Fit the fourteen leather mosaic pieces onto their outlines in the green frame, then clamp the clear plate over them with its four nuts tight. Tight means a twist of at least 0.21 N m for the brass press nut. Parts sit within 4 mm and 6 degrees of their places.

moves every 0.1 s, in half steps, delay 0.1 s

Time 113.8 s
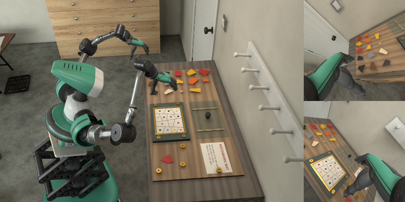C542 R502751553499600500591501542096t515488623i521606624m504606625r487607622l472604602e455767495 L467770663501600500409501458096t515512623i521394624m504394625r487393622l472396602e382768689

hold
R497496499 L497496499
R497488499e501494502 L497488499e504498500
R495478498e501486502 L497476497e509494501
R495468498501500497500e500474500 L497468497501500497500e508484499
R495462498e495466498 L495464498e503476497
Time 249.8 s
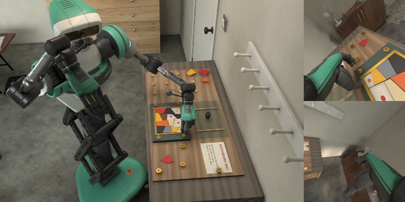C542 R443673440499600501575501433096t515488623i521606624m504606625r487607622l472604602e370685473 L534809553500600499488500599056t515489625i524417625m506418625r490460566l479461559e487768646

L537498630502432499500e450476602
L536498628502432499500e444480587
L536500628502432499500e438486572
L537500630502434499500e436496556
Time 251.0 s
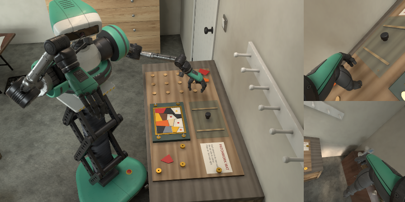C542 R443673440499600500575501433096t515488623i521606624m504606625r487607622l472604602e370685473 L559809633501600499400501500056t515489625i524417625m506418625r490460566l479461559e458769671

L538504631503430501500e513506488
L538502631500430500500e523502488
L536502632500430500500e533498487
L536504632501432502500
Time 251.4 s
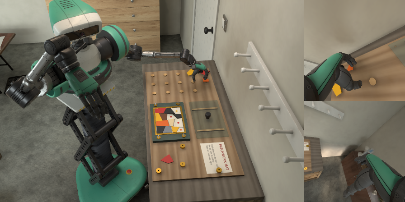C542 R443673440499600500575501433096t515488623i521606624m504606625r487607622l472604602e370685473 L566809656501600499409500459056t515489625i524417625m506418625r490460566l479461559e462770669

L536504632503432501500
L536506628503432501500
L529520609503440501500
L521536584501454502500
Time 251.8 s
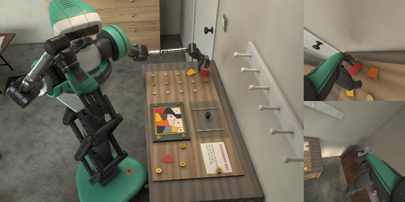C542 R443673440499600500575501433096t515488623i521606624m504606625r487607622l472604602e370685473 L575810685501600500441500419056t515489625i524417625m506418625r490460566l479461559e474766665

L510546548501474502500
L503544518
L498536501
L497524497500500500500
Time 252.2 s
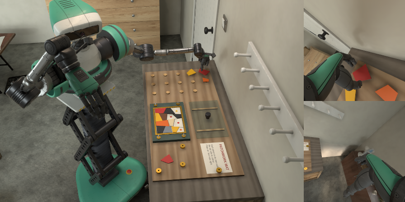C542 R443673440499600500575501433096t515488623i521606624m504606625r487607622l472604602e370685473 L576818692500600500451500413056t515489625i524417625m506418625r490460566l479461559e478765662

hold
L499504498
hold
hold
hold
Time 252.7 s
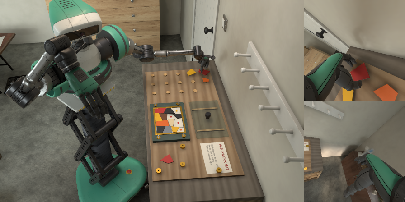C542 R443673440499600500575501433096t515488623i521606624m504606625r487607622l472604602e370685473 L576819692500600500451500413056t515489625i524417625m506418625r490460566l479461559e478765662

L502508499500498500500
L502516499500496500500
L502522499500496500500
L502524499
L502520499500498500500
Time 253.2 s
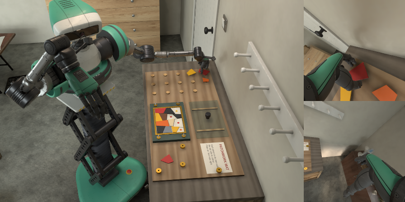C542 R443673440499600500575501433096t515488623i521606624m504606625r487607622l472604602e370685473 L577823691500600500453500412056t515489625i524417625m506418625r490460566l479461559e480765660

L500514500
hold
hold
hold
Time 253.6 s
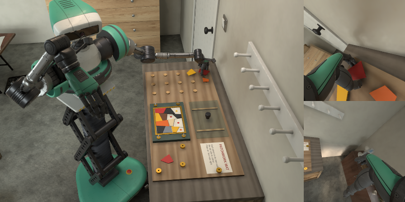C542 R443673440499600500575501433096t515488623i521606624m504606625r487607622l472604602e370685473 L577825691500600500454500411056t515489625i524417625m506418625r490460566l479461559e480766659

hold
Lt500497500i500503500m500503500
Lt500495500i500505500m500505500
Li500505500m500505500
Lt500496500i500505500m500505500
Lt500501500i500502500m500501500
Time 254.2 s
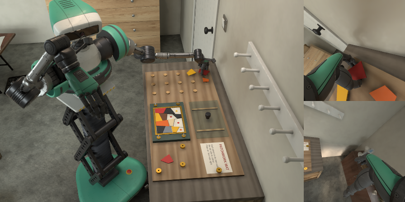C542 R443673440499600500575501433096t515488623i521606624m504606625r487607622l472604602e370685473 L577825691500600500454500411048t515486625i524423625m506423626r490460566l479461559e480766659

Lt500498500i499500500r500500499
Ll500500499
Lt500496500m500501500r500500498
Li500501500l500499498
